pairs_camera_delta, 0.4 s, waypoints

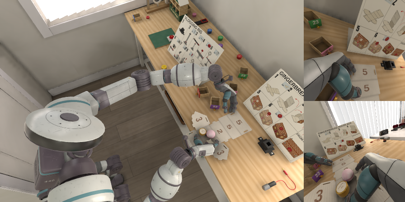R 321 225 1165, 30 -30 91, 95 21 -24, 65, tips 21 -1 153, 21 116 154, 8 54 93. L 475 54 1220, 1 100 4, -78 3 -62, 55, tips 22 -20 153, 30 -96 155, 6 -96 154. Base. Camera 1915, -9 -52 -85

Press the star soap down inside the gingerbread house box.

R: position x=-1 y=-3 z=-4 rotation rx=+0.4 ry=-0.5 rz=-0.1 grip=+1 thumb thumb_x=-1 thumb_y=-1 thumb_z=+0 index index_x=+1 index_y=+0 index_z=+1 middle middle_x=+0 middle_y=-1 middle_z=+0 | L: position x=-1 y=-4 z=+4 grip=+2 thumb thumb_x=+0 thumb_y=+1 thumb_z=+0 index index_x=+0 index_y=-1 index_z=+0 middle middle_x=+0 middle_y=+1 middle_z=+0 | base forward=+0 left=+0 turn_left=+0.0
